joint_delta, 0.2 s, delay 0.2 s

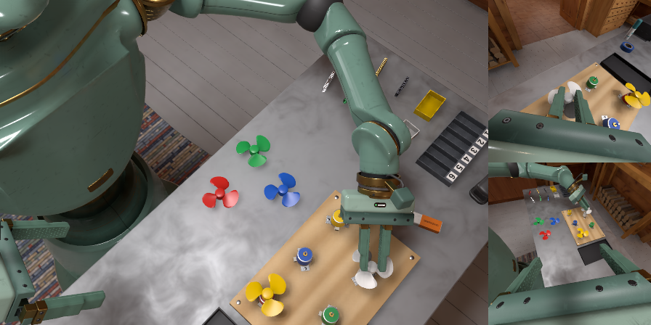R joints 70 48 -17 143 -117 109 -33, 371 -129 308, 31 68 -67, 95 -21 23, 110. L joints 69 53 -63 93 -105 46 -34, 638 207 89, 53 -60 -60, -76 -66 -2, 19. Torso joints 243. Camera 652 -111 935, -32 33 -89, 73 69 -1

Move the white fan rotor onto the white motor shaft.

L489500501501497485507481
